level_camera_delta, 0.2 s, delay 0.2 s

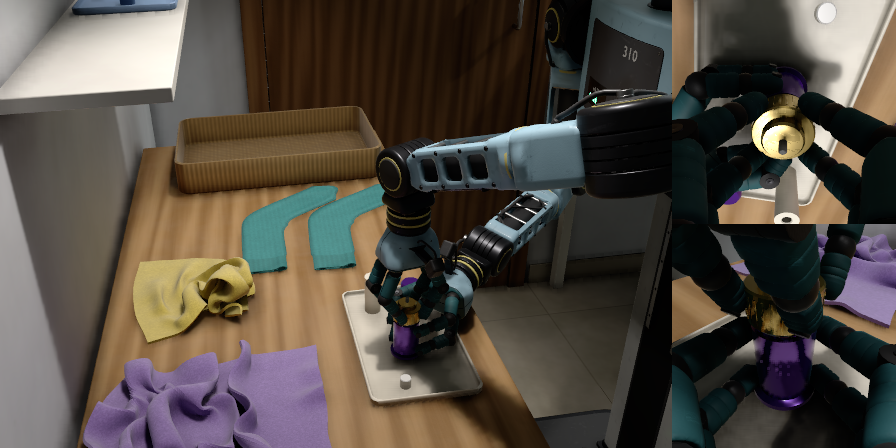R 91 649 841, -65 18 -74, -75 0 66, 31, tips 19 -24 130, 19 24 131, -19 24 131, -19 -24 131. L 87 600 838, 1 100 0, -94 1 -35, 17, tips 19 16 130, 19 -18 131, -19 -18 130, -19 17 130. Base. Camera 1466, -1 48 88, 100 3 0

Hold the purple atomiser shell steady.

R500500500500500500485t500510497i500483495m500483495r500517495 L500501500500620501485t499493497i501515494m501513495r501485494 B500500500
